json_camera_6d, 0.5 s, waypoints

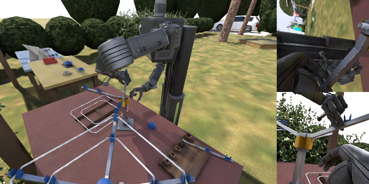R -24 48 890, -33 89 -33, -79 -45 -42, 40, tips 12 13 104, 20 65 105, 5 65 105, -8 34 56, -17 33 50. L -84 -56 833, 5 39 92, -100 6 3, 8, tips 12 -27 105, 21 -47 106, 5 -49 105, -9 -36 47, -18 -35 43. Base. Camera 641, 1 -86 -52
{"right": {"position": [-0.024, 0.048, 0.890], "rotation": [0.520, -0.119, -0.846, -0.789, -0.446, -0.422], "gripper": 0.040, "thumb": [0.012, 0.013, 0.104], "index": [0.020, 0.065, 0.105], "middle": [0.005, 0.065, 0.105], "ring": [-0.008, 0.034, 0.056], "little": [-0.017, 0.033, 0.050]}, "left": {"position": [-0.084, -0.056, 0.833], "rotation": [0.044, 0.919, -0.391, -0.998, 0.061, 0.031], "gripper": 0.008, "thumb": [0.012, -0.027, 0.105], "index": [0.021, -0.047, 0.106], "middle": [0.005, -0.049, 0.105], "ring": [-0.009, -0.036, 0.047], "little": [-0.018, -0.035, 0.043]}, "base": [0.000, 0.000, 0.000]}

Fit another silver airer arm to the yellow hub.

{"right": {"position": [-0.023, 0.049, 0.891], "rotation": [0.525, -0.122, -0.842, -0.790, -0.438, -0.429], "gripper": 0.039, "thumb": [0.013, 0.012, 0.105], "index": [0.020, 0.065, 0.105], "middle": [0.005, 0.066, 0.105], "ring": [-0.008, 0.034, 0.056], "little": [-0.018, 0.033, 0.050]}, "left": {"position": [-0.084, -0.056, 0.833], "rotation": [0.043, 0.920, -0.390, -0.998, 0.060, 0.031], "gripper": 0.015, "thumb": [0.012, -0.024, 0.105], "index": [0.021, -0.051, 0.107], "middle": [0.005, -0.053, 0.106], "ring": [-0.008, -0.034, 0.049], "little": [-0.018, -0.035, 0.043]}, "base": [0.000, 0.001, -0.001]}
